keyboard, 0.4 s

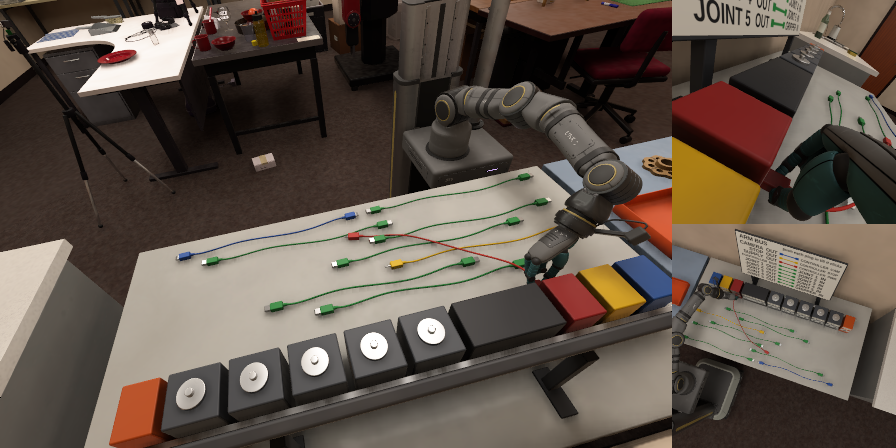R 350 557 331, 5 94 -35, -99 1 -13, 2, tips 8 30 103, 13 53 105, 6 37 53. Base. Camera 611, -7 72 69, 100 9 0

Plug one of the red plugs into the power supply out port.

> d2 r21 w29 i6 q10 j2 z3 thumb -6 -24 10 index -5 25 10
